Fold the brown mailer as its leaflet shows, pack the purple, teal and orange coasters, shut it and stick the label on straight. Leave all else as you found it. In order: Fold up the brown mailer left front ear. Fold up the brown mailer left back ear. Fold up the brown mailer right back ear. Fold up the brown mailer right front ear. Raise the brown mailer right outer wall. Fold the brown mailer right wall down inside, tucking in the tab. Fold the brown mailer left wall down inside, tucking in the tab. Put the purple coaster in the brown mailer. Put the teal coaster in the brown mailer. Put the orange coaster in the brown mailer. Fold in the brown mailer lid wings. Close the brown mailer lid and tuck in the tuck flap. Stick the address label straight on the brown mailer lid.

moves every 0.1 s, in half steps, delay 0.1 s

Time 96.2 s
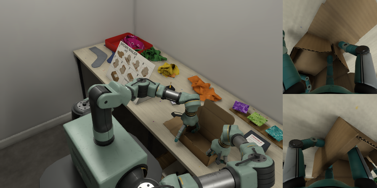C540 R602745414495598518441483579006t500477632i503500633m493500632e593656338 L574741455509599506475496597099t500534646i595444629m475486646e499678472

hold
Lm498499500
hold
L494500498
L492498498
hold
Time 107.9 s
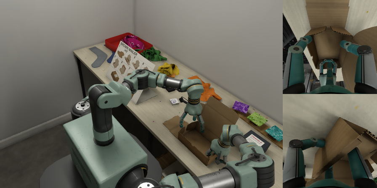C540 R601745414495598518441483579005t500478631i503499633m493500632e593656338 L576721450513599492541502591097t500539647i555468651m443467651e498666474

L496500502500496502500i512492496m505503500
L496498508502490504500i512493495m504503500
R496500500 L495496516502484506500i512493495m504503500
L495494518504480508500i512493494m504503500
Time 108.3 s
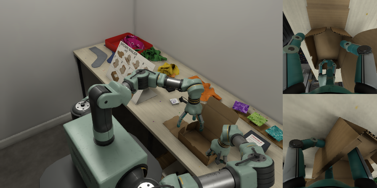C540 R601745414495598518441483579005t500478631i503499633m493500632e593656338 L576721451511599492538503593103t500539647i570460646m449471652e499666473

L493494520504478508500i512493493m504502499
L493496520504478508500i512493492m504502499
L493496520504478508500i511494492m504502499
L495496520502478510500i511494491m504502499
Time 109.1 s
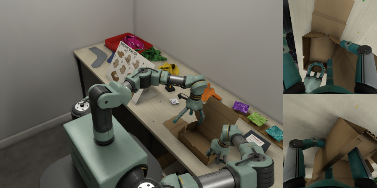C540 R601745414495598518441483579005t500478631i503499633m493500632e593656338 L576719458503600497514502599116t500539647i595445630m458476650e501662471

Lt500499499i501500499m504502498
Lt500499499i501499498m504502498
Lt500499499m504502498
Li499500500
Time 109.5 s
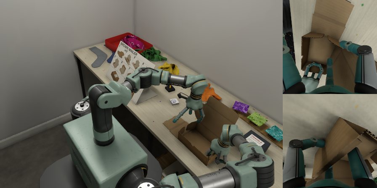C540 R601745414495598518441483579005t500478631i503499633m493500632e593656338 L575719460501600498509502600112t500538646i597444627m464479648e502661471

Rt500511493i480491482m520493483 Li499501501
Rt500508495i483493486m517495487
Rt500507496i486494488m515496489
Rt500505497i487495490m513497491
Rt500504498i488496492m512498493
Rt500504498i489497492m511498493 Lt500501501
Rt500503498i490497493m510498494
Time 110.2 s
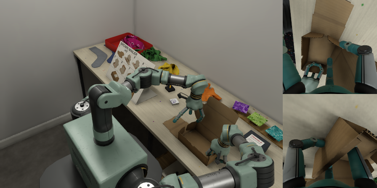C540 R601745414495598518441483579006t500477632i503499634m493500633e593656338 L575719460501600498509502600110t500538646i596444628m466480647e502661471

Rt500505498m512497494
Ri490497493m511498494 L496510498t500501500
L494530500500504500500t500501500
Ri490497493m511498494 L494550502500506500500
Rt500504498 L494560504500508500500
L494560504500508500500
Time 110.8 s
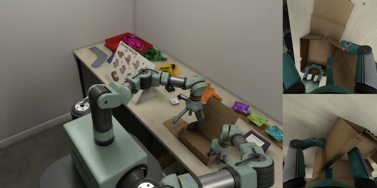C540 R601745414495598518441483579006t500478632i504499634m493500633e593656338 L575723460501600498511502599111t500539646i596444628m466480647e502664471

L494560502500508500500
L494548500
Ri490497493
hold
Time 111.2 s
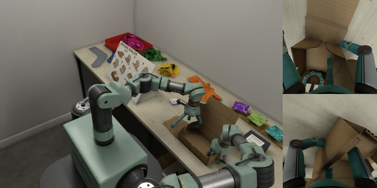C540 R601745414495598518441483579006t500478632i504499634m493500634e593656338 L575732461501600498515502599111t500539646i596444628m466480647e502670471

L494502498
hold
hold
Lt500487502m508505502
Lm510506500
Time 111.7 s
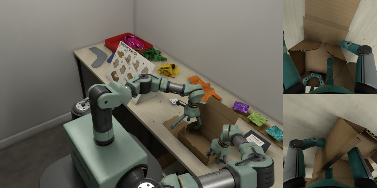C540 R601745414495598518441483579006t500478632i504499634m493500634e593656338 L575735461501600498516502599110t500539646i596444628m466480647e502671471

Lt500486501m511507500
Lt500483498m513507498
Lt500482496m512507498
Lt500482495m512507497
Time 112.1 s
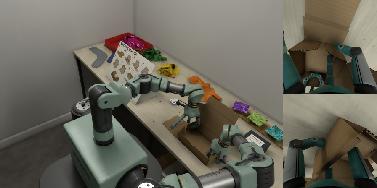C540 R601745414495598518441483579006t500478632i504499634m493500634e593656338 L575735461501600498516502599091t500523648i596444628m477487647e502671471

Lt500482494m512507497
L496500498t500487495m512507496
Lt500491496m512507495
Lt500489494m512509493
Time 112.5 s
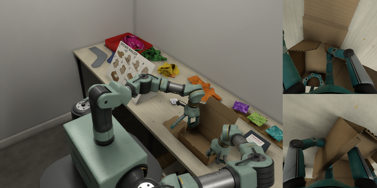C540 R601745414495598518441483579006t500478632i504499634m493500634e593656338 L575735461501600498516502599069t500502643i596444628m490492645e502671471

Lt500486493
Lt500484492
Lt500483490
Lt500484488
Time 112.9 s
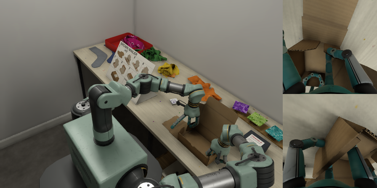C540 R601745414495598518441483579006t500478632i504499634m493500634e593656338 L575735461501600498516502599068t500499643i596444628m490490645e502671471

Lt500490490m509511495
Lt500491490m511514492
hold
hold
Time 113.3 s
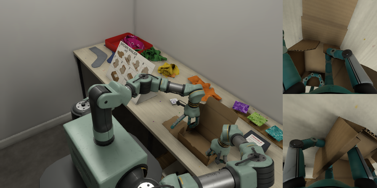C540 R601745414495598518441483579006t500478632i504500634m493500634e593656338 L575735461501600498516502599069t500499641i596444628m490489645e502671471

hold
Lt500489491m510512493
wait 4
L492508496500498504500
L490516492500498508500
L490522490498496512500
L490524488498496514500
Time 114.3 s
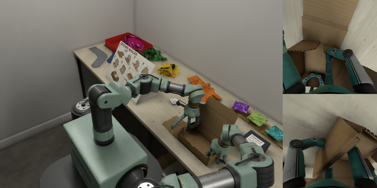C540 R601745414495598518441483579006t500478632i504500634m493500634e593656338 L575735461500600498515502599068t500499641i596444628m490490645e502671470

L490520492
hold
hold
hold
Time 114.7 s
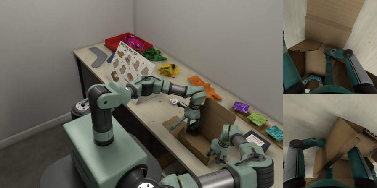C540 R601745414495598518441483579006t500478632i504500634m493500634e593656338 L574737460495600497513504599070t500498639i596444628m490489645e505671468

L496512492502486500500
L498512488502472498500
L501512484502460500500
L502510486502456502500
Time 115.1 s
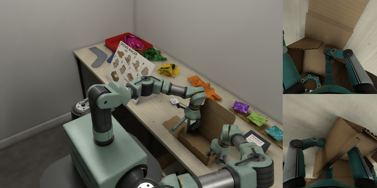C540 R601745414495598518441483579006t500478632i504500634m493500634e593656338 L575738458496600497504503600070t500497639i596444628m490489645e504672468

L502510486502456502500
L502510486504458498500
L498510490506472494500
L496510494508486492500
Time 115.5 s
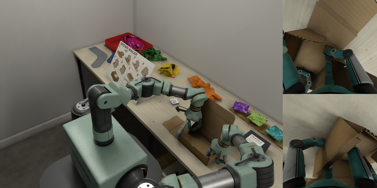C540 R601745414495598518441483579006t500478632i504500634m493500634e593656338 L576738456497600497481502598070t500497639i596444628m490488645e505673467

L494510498506496494500
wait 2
Li499499501
hold
Rt500503499i493498495m508498496 Li497500502
Rt500501500i497499499m503499499 L494510498504498496500i495502504
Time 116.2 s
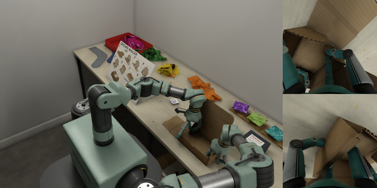C540 R601745414495598518441483579006t500478632i504500634m493500634e593656338 L576738456501600500475500597072t500497639i598443626m490488645e504674468

Rt500499500i501500500m499500500 L494510498506498494500
Rt500498500i501501500m498501500 L494512498506498492500
Rt500496499i502502499m497502499 L494512498506500492500i501501500
Rt500495500i503502499m497502499 L494514496508500492500
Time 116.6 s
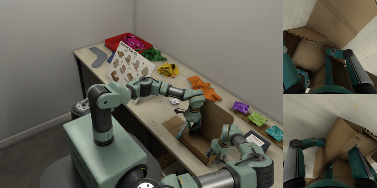C540 R601745414495598518441483579008t500477632i505500635m492501635e593656338 L576737456504600502475499597070t500497639i596444628m490488645e502674470

Rt500494500i512508498m489508499 L494514496510500490500
R496500498t500499501i515510498m488509499 L494514496510498490500i498503503
Rt500503500i514510497m489510498 L492514496508500490500i496503505
Rt500506500i510507497m493507498 L492516496508500490500i493503507
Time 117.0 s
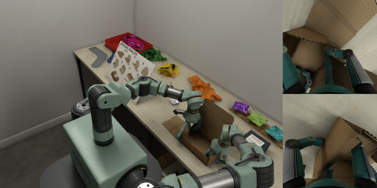C540 R601745414495598518441483579026t500471632i514507633m484507633e593656338 L576738456509599506475497597072t500497639i599444625m490488645e501675471

Rt500507500i502501500 L492516496508500490500
Ri499499501m502499501
Rt500503499i500499500m501499500
Rt500509495i491495494m510493495
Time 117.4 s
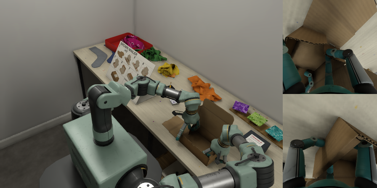C540 R601745414495598518441483579033t500478633i521513632m478514631e593656338 L576738456514599509474495597071t500497639i598444627m490488645e499676473

Rt500515491i484490488m517489488
Rt500517489i481489486m519488485
Ri489493493m512493492
Rt500514493i496496500m505495499
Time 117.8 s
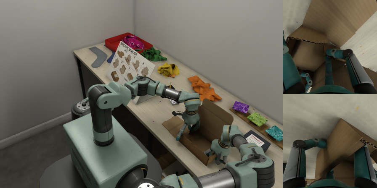C540 R602745413495598518441483579011t500483630i509507624m491507625e593656338 L576738456514599509475494597071t500497639i597445628m490489645e499676473

Rt500510496i503498505m498497504 Li493502506
Rt500507497i508500507m493499506 Li492503507
Rt500505497i510501506m491500505
Rt500504497i509501504m491501504 Li494502505
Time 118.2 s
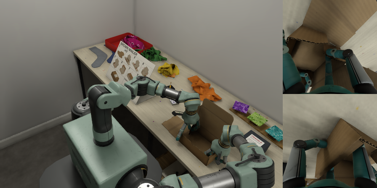C540 R602745413495598518441483579010t500484632i509507628m491507628e593656338 L576738456514599510475494597070t500497639i596445629m490489645e499676473

Rt500502499i503502501m496502501
Rt500501499i501503500m498502500
Ri501503500m498502500
Rt500501499i502502500
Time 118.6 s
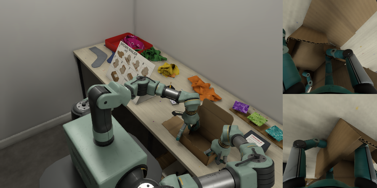C540 R602745414495598518441483579020t500483632i517509631m484509631e593656338 L576738456514599509475494597069t500497639i595446629m490489645e499676473

Rt500501500i502501501m498501501
Ri502501501m498501501
hold
hold
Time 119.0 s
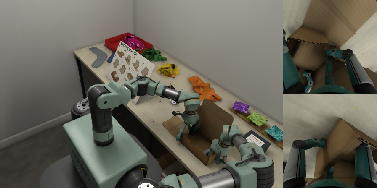C540 R601745414495598518441483579025t500481633i518511632m482511632e593656338 L576738456514599509475494597069t500497639i595445629m490489645e499676473

hold
R494500500t500506497i496497497m504497497
R494498500t500511493i488493492m512493492
Rt500517489i482489486m519489486
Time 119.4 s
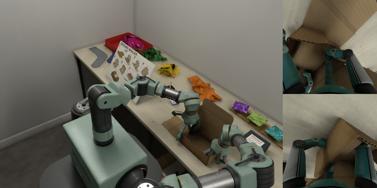C540 R602745414495598518441483579023t500481633i517510631m483510631e593656338 L576738456514599509475494597069t500497639i595445629m490489645e499676473

Rt500518488i484490488m517490487
Rt500519488i490493494m510492494
R492496504t500519487i492492495m510492492
Rt500519486
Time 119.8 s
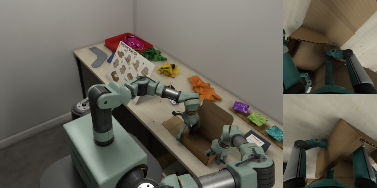C540 R602745413495598518441483579009t500484633i508507627m493507627e593656338 L576738456514599509475494597069t500497639i595446629m490489645e499676473

Rm510491490
hold
hold
R492500504
R492504504t500519484i493491494
R492506504
R492508506
Rt500518485i495490495m508491491
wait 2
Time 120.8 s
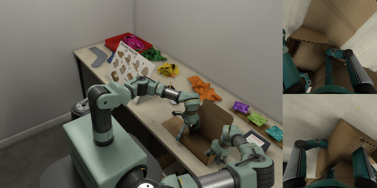C540 R602745413496598517441483579007t500485633i508507627m494507627e593656338 L576738456514598510475494597069t500497639i595446629m490489645e499676473

Rt500510493i497495498m504495496
Rt500500501i499500500m501500500
Rt500498500i501501500m499501500
Rt500497500i503502500m498502500
Ri502501500m497501500
Rm498501500
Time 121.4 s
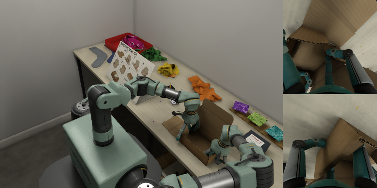C540 R601746414495598518441483579012t500481633i509508627m493508627e593657338 L576738456514599509475494597069t500497639i595445629m490489645e499676473

R496498500498500498500
R500492500490498494500m499500500
R502490502486498490500
R502492502486500490500
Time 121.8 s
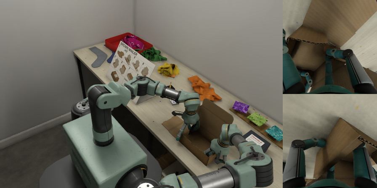C540 R602745414497599515440486579015t500480633i510508628m491509627e593656339 L576738456514599509475494597069t500497639i595445629m490489645e499676473

R498498500490500492500
R498502498492500494500
Rt500502499
hold
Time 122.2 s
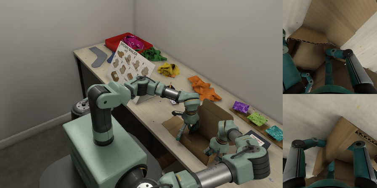C540 R602744414502600509440494580015t500480633i510509628m491509627e591653344 L576738456514599509475494597069t500497639i595445629m490489645e499676473

hold
Ri500499499
hold
R498504498t500502499
Ri499498500
hold
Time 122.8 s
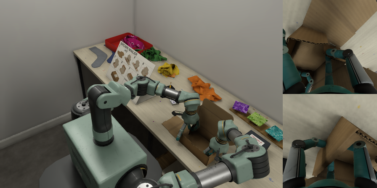C540 R602745414502600508440495580014t500481633i510509627m491509627e591653345 L576738456514599509475494597069t500497639i595445629m490489645e499676473

hold
hold
Rt500501500i501498505m497498506
R498502496i502498505
R500502496i501498504m498498505
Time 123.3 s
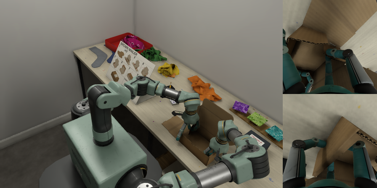C540 R602745414502600508440494580013t500481632i510508629m490508628e591654345 L576738456514599509475494597069t500497639i595445629m490489645e499676473

R500502494i498497501
R500500494502500500500i496497500m499500500
R498500496504500502500
R498500496506500504500i496497500
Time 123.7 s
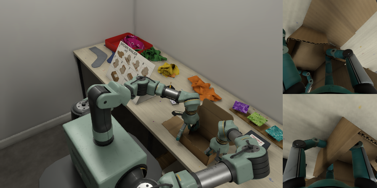C540 R603745414502600509440494580013t500482632i510506633m488507633e591654344 L576738456514599509475494597069t500497639i595445629m490489645e499676473

R498500498506500504500t500504498i496497496m505497497
R498502498506500504500t500510494i488492489m513492490
R498502498506500504500t500515490i482488481m520488483
R498504498t500516489i482488481
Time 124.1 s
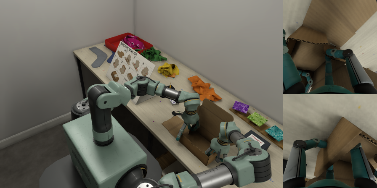C540 R603745414500599512440491579010t500483632i507506633m489506632e592655342 L576738456514599509475494597069t500497639i595445629m490489645e499676473

Rt500516489i483487482m516488485
R498504498t500516490i483487483m517488484
hold
Rm517488483
hold
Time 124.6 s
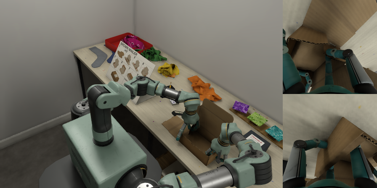C540 R603745414498599514440488579005t500485631i505506631m493506631e592655341 L576738456514598510475494597069t500497639i595445629m490489645e499676473

hold
Lt500519508i502499498m493496499
Lt500515504
Lt500512501i503498497
Ri482487481 Lt500512500m493495499
Lt500516502m490494500
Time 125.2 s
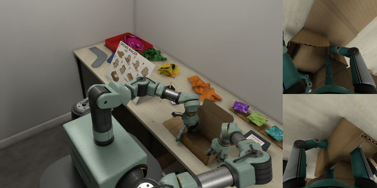C540 R603745414498599514440488579005t500485631i505506631m494506631e592655341 L576740456514599510474494596081t500511642i597444627m484485644e499677473

Lt500520504i499500501m489494501
Lt500520503i497502502m490494501
Li497502503
Li496502503
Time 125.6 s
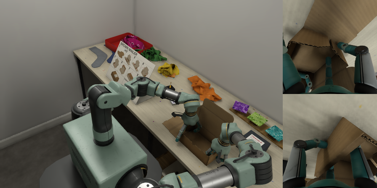C540 R603745414498599514440488579005t500485631i505506631m494506631e592655341 L576739456514598510474494596104t500534646i596445628m473479644e499677473

Li500501500
Li501499499
Li504498496
Li504497496
L496494500i504497496
R494504498 L496464500i504497496
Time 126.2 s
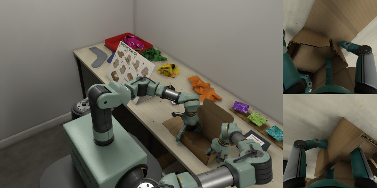C540 R603745414498599514440488579005t500485631i505506631m494506631e592655341 L576739456514598510474494596108t500539646i596445628m471478644e499677473

L494430498500502500500i501499499
L494416494498512500500t500499500i499501501m499502501
L494426490496524500500t500498500i498502502m499503501e510470494
L496452488496536502500m499504502
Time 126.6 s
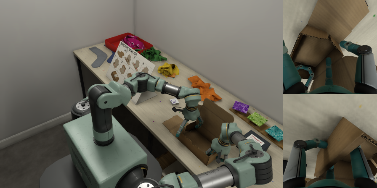C540 R603745414498599514440488579005t500485631i505506631m494506631e592655341 L575729455514599509478494597109t500538646i598443626m470478645e498671474

L496472486494542502500t500498500
L498486486494544502500
L499490484494544502500i501499499
L501490484494546502500
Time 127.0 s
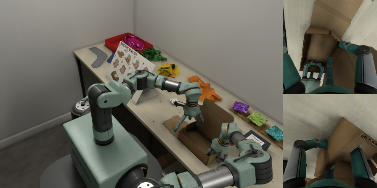C540 R603745414498599514440488579005t500485631i505506631m494506631e592655341 L575723453515599502503497600106t500536646i596445628m469482646e498667474

L501492484494546502500
L500492486494546500500
L498494486494542500500
L496496490496530500500
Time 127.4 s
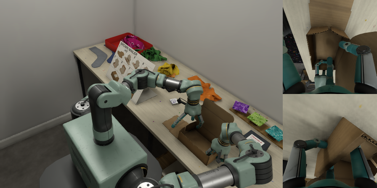C540 R603745414498599514440488579005t500485631i505506631m494506631e592655341 L576722450513599495530501595106t500536646i597444627m469482646e498666474

hold
L496500496
hold
hold
Lt500489502i490506509m484491501
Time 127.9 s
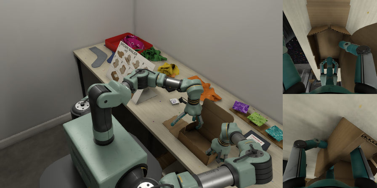C540 R603745414498599514440488579005t500485631i505506631m494506631e592655341 L576721450513599492539502592106t500536646i597444627m469482646e498665474

Li485509513m483491501
Lt500487501i485509512m483491500
Lt500487499i484509511m483490499
Li483510509m483490497
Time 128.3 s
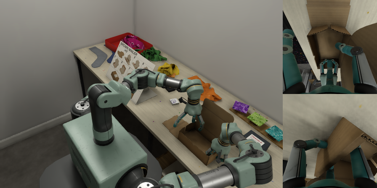C540 R603745414498599514440488579005t500485631i505506631m494506631e592655341 L576721450513599492539502592100t500524648i583452639m453473647e498665474

Li483510508m483490496
Li483510507m483490495
Li482510505m483491493
Li482510504m483491493
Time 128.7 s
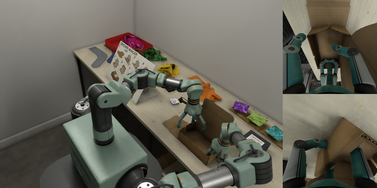C540 R603745414498599514440488579005t500485631i505506631m494506631e592655341 L576721450513599492539502592095t500516647i564463649m433461644e498665474

Li482510503m487492494
Li482510501m490494495
Li482510500m492495496
Li482510499m493496496
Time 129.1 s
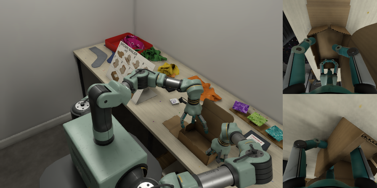C540 R603745414498599514440488579005t500485631i505506631m494506631e592655341 L576721450513599492539502592091t500516647i542475652m417452636e498665474

Li483510497m494497496
L500504496498500500500i483510496m494497496
L502508492498500498500i484509496m495497497
L502512488496500498500m495497497
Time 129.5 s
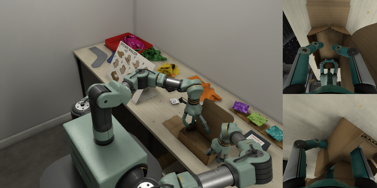C540 R603745414498599514440488579005t500485631i505506631m494506631e592655341 L576721449513599492539503592081t500516647i522487649m410448632e498665474

L502512488i494504498m495497496
L502512490496500498500m496497496
L504512490496500496500
L502512490m498499498
